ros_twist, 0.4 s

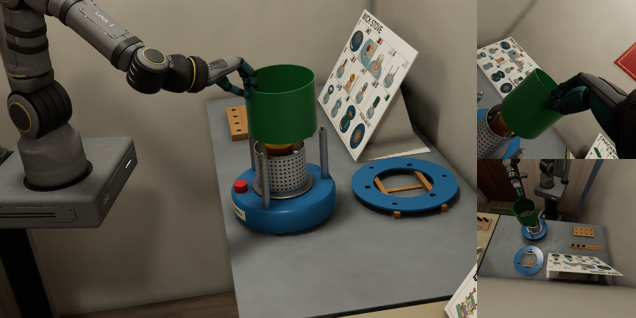R 498 -6 305, 43 35 -83, 69 47 55, 0, tips 13 35 105, 21 45 106, 6 45 105. Base. Camera 679 -1088 734, -17 87 -46, 98 14 -10

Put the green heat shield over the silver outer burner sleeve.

twist: {linear: {x: -0.002, y: 0.023, z: -0.056}, angular: {x: 0.01, y: 0.01, z: 0.11}}
gripper: {position: 0.000}
thumb: {thumb_x: 0.000, thumb_y: 0.000, thumb_z: 0.000}
index: {index_x: 0.000, index_y: 0.000, index_z: 0.000}
middle: {middle_x: 0.000, middle_y: 0.000, middle_z: 0.000}
cmd_vel: {linear: {x: 0.000, y: 0.000}, angular: {z: 0.000}}
